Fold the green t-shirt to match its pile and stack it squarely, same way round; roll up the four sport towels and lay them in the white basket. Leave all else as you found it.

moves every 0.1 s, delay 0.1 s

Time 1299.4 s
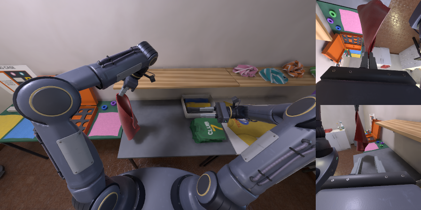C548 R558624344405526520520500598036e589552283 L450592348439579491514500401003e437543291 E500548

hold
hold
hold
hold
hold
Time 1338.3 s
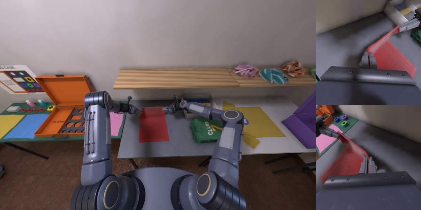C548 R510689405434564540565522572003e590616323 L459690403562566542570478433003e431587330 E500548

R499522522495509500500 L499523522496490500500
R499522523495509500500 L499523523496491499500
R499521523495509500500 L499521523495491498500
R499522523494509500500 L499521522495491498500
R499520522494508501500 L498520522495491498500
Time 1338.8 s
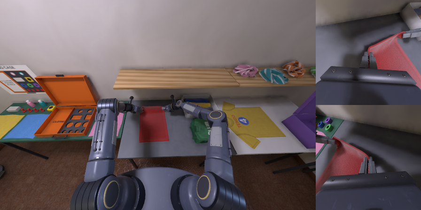C548 R509703419441568543577530557003e574627330 L459703417555570546581470449003e437606335 E500548

R499516518496507501500 L498517518496493498500
R500511513497506500500 L500512513498495499500
R501505506498503500500 L500505506499497500500
hold
hold
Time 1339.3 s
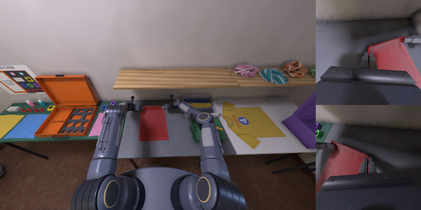C548 R509709425444570544580534549003e565633332 L459709423553571547584467457003e439616336 E500548

hold
hold
R500499499
L500498499
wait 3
R501499500500501500510 L499498500500499500510
R502499501500501500508 L498498501500499500508
R502499501
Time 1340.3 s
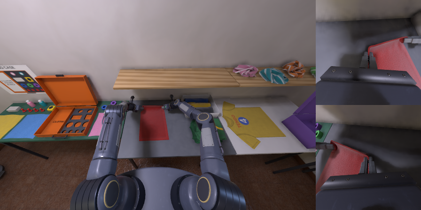C548 R509709426444570544581534549003e565633332 L458709424552571547584467457003e439616336 E500548

R502499500500500500514 L499499500500500500508
R501499500 L499499501
R501499500500500499511 L499499501501500500511
R501499500 L499499500
R502499500 L499498500500499499500
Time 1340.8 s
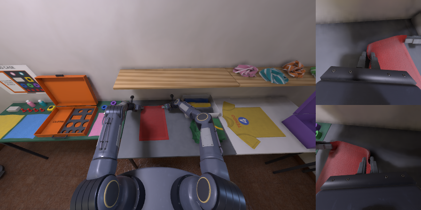C548 R510709427445571544581533549022e564634332 L458709425552571548584467457022e438617336 E500548

hold
L500499499500500500500
hold
L500499499
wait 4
R500498498
hold
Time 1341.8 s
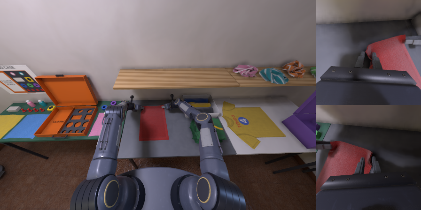C548 R511709427445571544581533549022e564634332 L457709425552571548584467457022e438618336 E500548

hold
hold
R509497499500501500503 L492497498500500500504
R518495500500500500508 L483495498500501500508
R521489498502496499500 L479489496502504501500
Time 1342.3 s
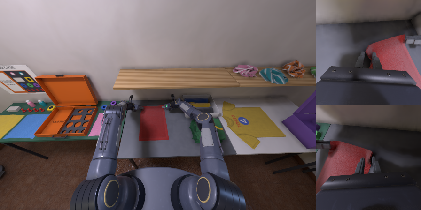C548 R514708427445571544581533548022e566633332 L454708425553571548584467457022e436618336 E500548

R518482495504492499511 L483482494504508503511
R513475489506489498500e523489495 L489474489505511503500e494482497
R508471484506487497500e526484494 L494471484506513503500e496474498
R502474479506486497500 L499475479506514503503
R498481475506486498505 L503482474505515503505
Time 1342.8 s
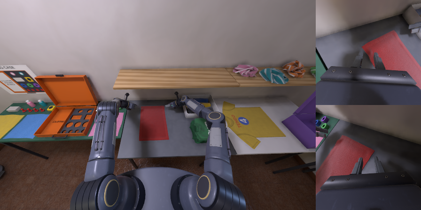C548 R520696421439569539570524567033e580625329 L448696418558569543574476438036e432605335 E500548

R495487470505487499500 L507487470505514502500
R494488465504486499503 L510488465505514502503
R493489459504486498500 L511489460504514502500
R493491456505486498503 L511491458504514502503e498476492
R493494457505486498500 L509494458504513502500e499479492
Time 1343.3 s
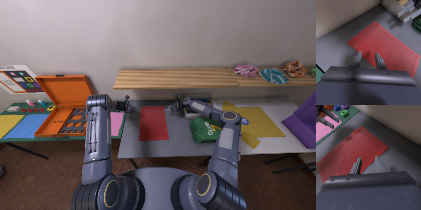C548 R517690404433568530553516583044e590619324 L452690402565568534558484420044e430593331 E500548

R494496458504486499500 L509496458504513502500e498482493
R495498458504487499500 L508498458504514501500e495485493
R497499460504488500503 L506499460504513501503e494489494
R497502459503488500500 L504502460503511500500e493492494
R497504459503489500500 L504503459503511500500e493494495
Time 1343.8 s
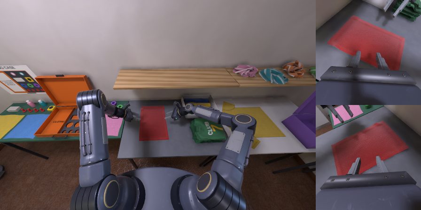C548 R514689382429567519532507594047e600616316 L456689380570568523538493408047e427583327 E500548

R497505459503489500500 L503505459503511500500e493496496
R498506460504489500500 L504507460504512500503
R499508462504488500500 L504508462504512500500
R500510465503489500503 L505509465503511501500
R500514468501490500500 L506515469501510501500
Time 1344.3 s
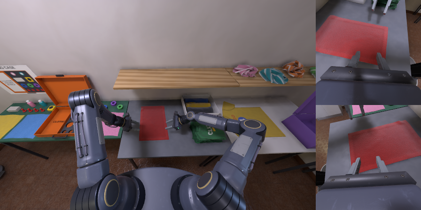C548 R513694359426567507510500600047e609618308 L459693357573567512516500401050e422580324 E500548

R500519472500490500500 L509519472500510500500
R500519480500492500500 L508519479500507500500e503516508
R500517485500494500500 L507517485500505500500
R500509492 L504509493500503500500
hold
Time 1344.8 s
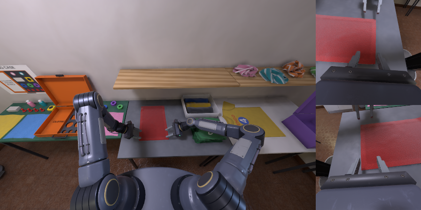C548 R513702349425566498497500600050e610625307 L463702347574567503504500400050e422587327 E500548

L499499499
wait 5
R500500500 L499500500
hold
hold
R500499499
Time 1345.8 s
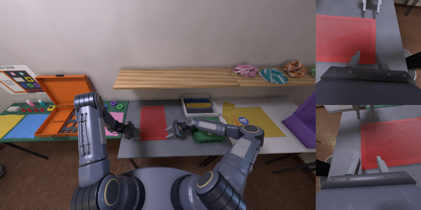C548 R513702349425567498497500600050e610625307 L462702348574567502503500400050e422587327 E500548

hold
L500500499
R500502499 L500502499
R501505500 L500505499
R502509500 L499509499
R502511499500499500500 L499512498500499500500
R502513499 L499513499
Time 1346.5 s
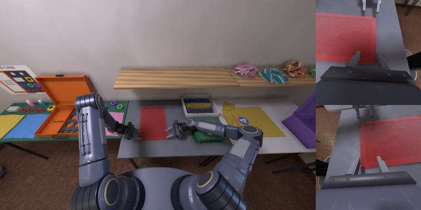C548 R514706350425567497497500600050e610628307 L462706347574567503504500400050e422590329 E500548

R502512499500499499500 L499512499
R502510499 L499509499
R502507500 L500507499501499500500
hold
L500501499
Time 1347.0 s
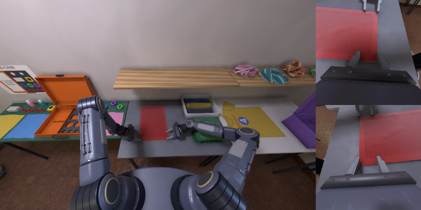C548 R515711350426567497496500600050e609631307 L462711347574567504505500400050e420594330 E500548

L499500499
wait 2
R499500499 L500500499
R499501499 L500501499
R500502499
R500502499 L500501499
R500502499 L500502499
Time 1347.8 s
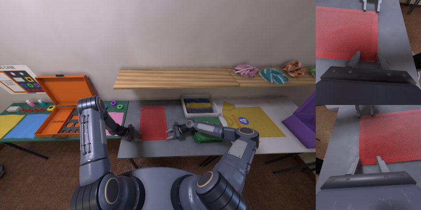C548 R515711350426567497496500600050e609631307 L462711347574567504505501400050e420595330 E500548

R500502499
hold
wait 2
R500502499500499500495 L500501499500500500495
hold
R500502499500500499500 L500502499
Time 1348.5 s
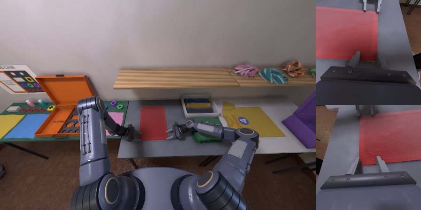C548 R515711350425567497495500600050e609632307 L462711348575566504505501400050e420595330 E500548

hold
R500501499
hold
R500502499500500500495 L500501499500500501495
hold
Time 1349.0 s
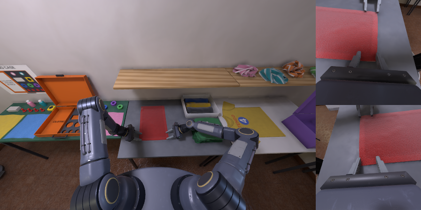C548 R515711350426567497495500600041e609632307 L462711348575566504505501400041e420595330 E500548

L500502499
R500501499
R500501499500500499495 L499501499500500500495
hold
R500502499500500499497 L500502499500500501497
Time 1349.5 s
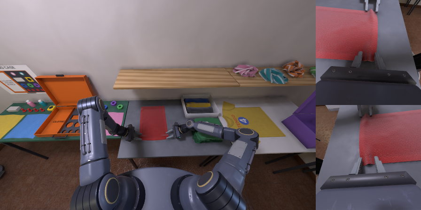C548 R515711350426567497495500600036e609632307 L462711348575566504505501400036e419596330 E500548

hold
R500502499500500500497 L500502499500500500497
hold
R500501499
R500501500500500499500
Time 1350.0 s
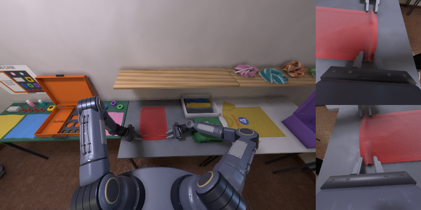C548 R515711350425566497495500600030e609632307 L462711348575566504505501400031e419596330 E500548

R500502500500500499495 L500501499500500501494
hold
R500501499500500499497 L500502498
hold
R500502499500500500497 L500502499499500501495
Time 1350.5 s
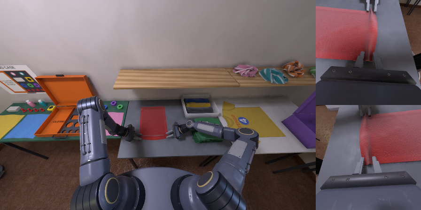C548 R515711350426567497495500600023e609632307 L462711348575566504505501400025e419596330 E500548

hold
hold
hold
R500501499500500499495 L500502499500500500495
hold
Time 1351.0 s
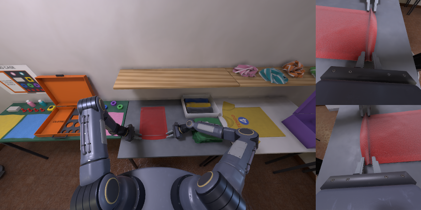C548 R515711350425567497495500600016e609632307 L462711348575566504505500400016e420596330 E500548

R500502499500500499497
hold
R501502499500500499496 L500501498500500501494
hold
L500502499
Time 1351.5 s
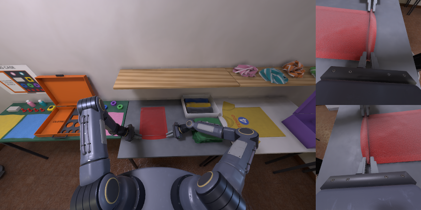C548 R515711350426567497495499600011e609632307 L462711348574567504505500400011e420595330 E500548

hold
R500501499500500500496 L500502499500500500497
L500502499500500500497
R500502498
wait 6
L500501498
hold
L500502499
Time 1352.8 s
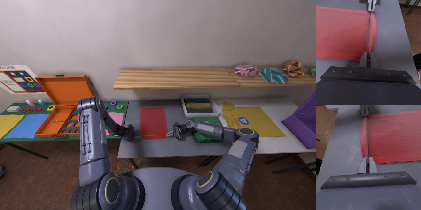C548 R515711350425567497496499600006e609632307 L462711348575566504505500400008e419596330 E500548

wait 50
L500499499500500500500
hold
L500500499
L500500499500500500495
L500499499
hold
hold
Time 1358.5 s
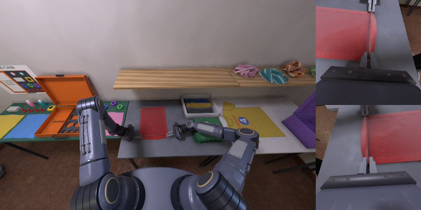C548 R515711350425567497496499600006e609632307 L462711348575566504505500400005e419595330 E500548

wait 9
R500499499500500500500
hold
hold
hold
R500500499500500500497
hold
hold
R500500499500500500507
hold
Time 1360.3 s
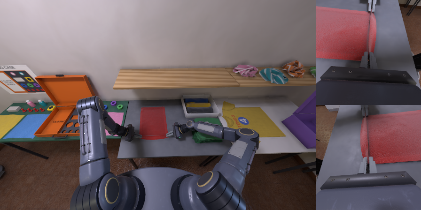C548 R515711350425566497496499600006e609632306 L462711347575566504505500400004e419595330 E500548

hold
R500500500500500499490
hold
hold
hold
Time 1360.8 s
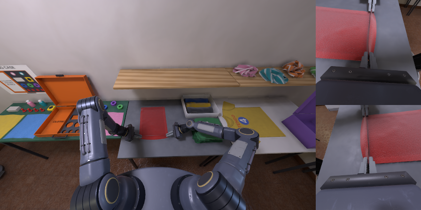C548 R515711350426567497496499600004e609632307 L462711348575566504505500400004e419595330 E500548

hold
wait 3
R501493498 L500494500500501500500
R501485497499501502500 L500486502500502499500
R501473497499502504500 L501475503500503497500
R501465499499502506500 L501466502500503495500
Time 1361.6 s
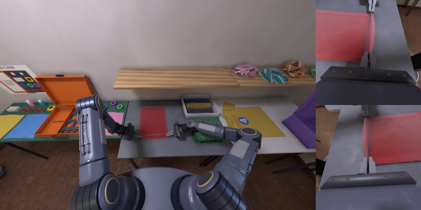C548 R515707349424565497497500600004e610630306 L462707348576565502503500400004e420593329 E500548

R501462500500500507500 L500462502500501494500
R500461501500499507500 L500461501500500493500e498479490
R499461502500500508500 L500461501500500492500e498481490
R499460502500500509500 L500460502500500491500e496482489
R499461502499500510500 L500461502500500490500
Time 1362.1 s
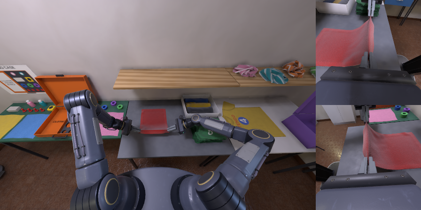C548 R516684351415553498498500600004e616624299 L462684350584554501502500400004e418579322 E500548

R499461503499500510500 L500461503500500490500
R500461504500500510500 L500461503500501490500
R500459504500500510500 L499460504501501489500
R500460504500500511500 L499460504501500489500e495490490
R500460504500500511500 L499459504500500489500e497490491
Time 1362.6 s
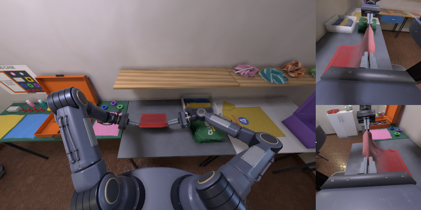C548 R516663353407537498498500600004e619624295 L462663352593537501501500400004e414572316 E500548

R500460504500500510500 L500459504500500490500e497490490
R499460503500500510500 L500460503500500490500e496490490
R499461502500500509500 L500461502500500491500
R500460503500500509500 L500460503500500491500
R500461502499500508500 L499461502501500492500
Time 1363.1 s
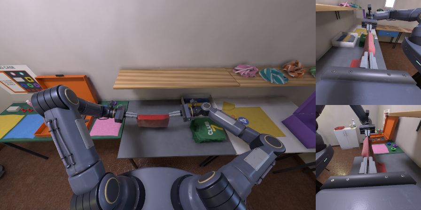C548 R515641355402520498498500600004e619624294 L462642354598521501501500400004e413565309 E500548

R500460502499500508500 L499460502501500492500
R500460502500500508500 L500460502500500492500
R500461502500500508500e498503503 L500461502500500492500
R500469501500500507500e498503503 L499469501500500493500
R500477500500500505500e498501503 L499477500500500495500
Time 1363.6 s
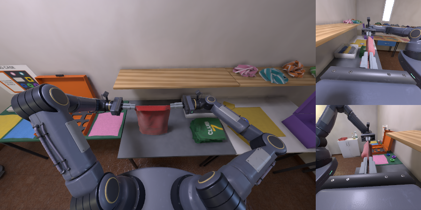C548 R515623357400507498498501600004e619622294 L462623356600508501501500400004e412560304 E500548

R500487500e498500503 L499488500500500497500
Re500500500 L500496499
hold
hold
hold
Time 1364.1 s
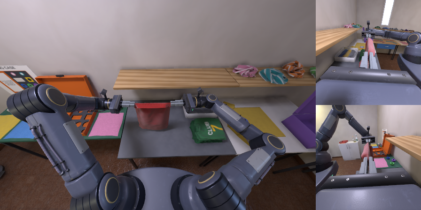C548 R515619357400504498498500600004e619623294 L462619356600505501501500400004e411559302 E500548

hold
hold
hold
hold
hold
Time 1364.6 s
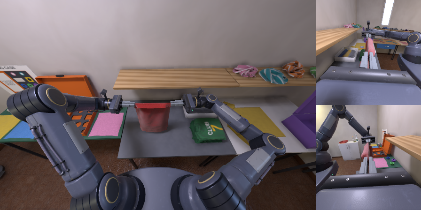C548 R515619357400504498498500600004e619623294 L462619356600505501501500400004e411559302 E500548

hold
hold
hold
hold
hold
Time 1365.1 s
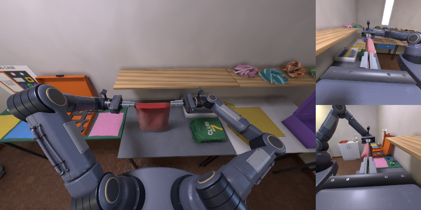C548 R515619357400504498498500600004e619623294 L462619356600505501501500400004e411559302 E500548

hold
hold
hold
hold
hold
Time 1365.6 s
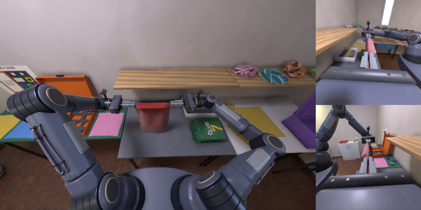C548 R515619357400504498498500600004e619623294 L462619356600505501501500400004e411559302 E500548

hold
hold
hold
hold
hold
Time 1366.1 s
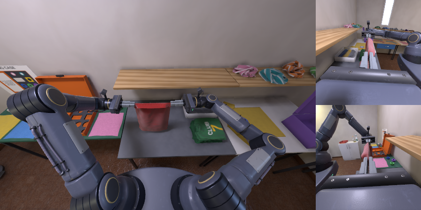C548 R515619357400504498498500600004e619623294 L462619356600505501501500400004e411559302 E500548

hold
hold
hold
hold
hold
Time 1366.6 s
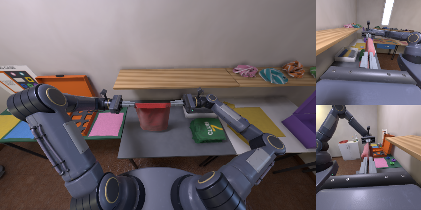C548 R515619357400504498498500600004e619623294 L462619356600505501501500400004e411559302 E500548

hold
hold
hold
hold
hold
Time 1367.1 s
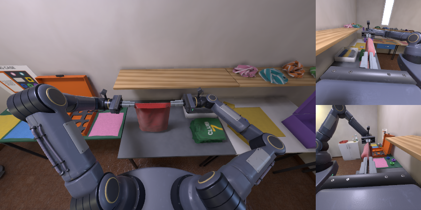C548 R515619357400504498498500600004e619623294 L462619356600505501501500400004e411559302 E500548

hold
hold
hold
R500499499494500500500 L499499499494500499500
R500499499486501500500 L498498499486500499500
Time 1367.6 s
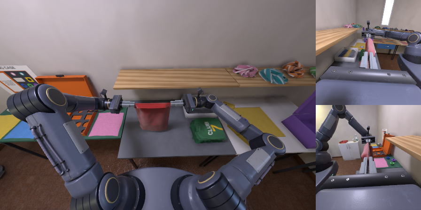C548 R515619357400504498498504600004e619622294 L462619356600504501501496400004e411559302 E500548

R500499500478501500500 L497498500478499499500
R501499500472501500500 L497498500471499499500e506501503
R501499500469501500500 L498499500469499499500
R501499500468502500500 L499499500468499499500
R501498499469502499500 L498499500469499499500
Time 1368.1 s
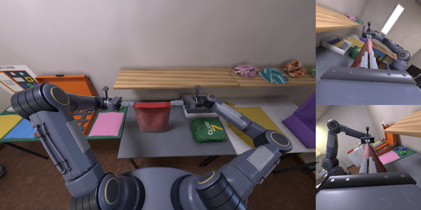C548 R516618358400503498500552585004e619614294 L461618357600504501503448415004e413559303 E500548

R501499499469501499500 L498499500468499499500
R500500499468501499500 L499499500468498499500
R500500500468501500500 L499500500468498499500
R501500500468501500500 L499500499468499499500e506501505
R501501500469501499500 L499500499469499499500
